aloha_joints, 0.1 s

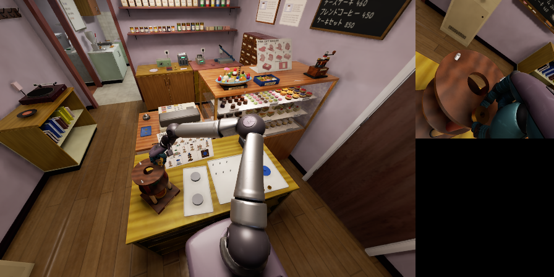R joints 26 64 69 89 -37 41 -44, 543 244 338, 0 0 -100, 14 99 0, 12, tips 16 28 124, 16 65 125, 6 45 62, -10 43 56, -22 42 51. Torso joints 909. Base. Camera 22 129 979, 68 -22 -70, -30 -95 0
[0.459, 1.124, 1.208, 1.559, -0.640, 0.713, -0.759, 0.13, 0.016, 0.028, 0.124, 0.016, 0.065, 0.125, 0.006, 0.045, 0.062, -0.010, 0.043, 0.056, -0.022, 0.042, 0.051, 0.909, 0.000, 0.000, 0.000]

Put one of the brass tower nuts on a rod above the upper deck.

[0.454, 1.136, 1.195, 1.562, -0.648, 0.697, -0.763, 0.00, 0.018, 0.042, 0.120, 0.017, 0.052, 0.122, 0.006, 0.044, 0.063, -0.011, 0.042, 0.056, -0.021, 0.041, 0.051, 0.909, 0.000, 0.000, 0.000]
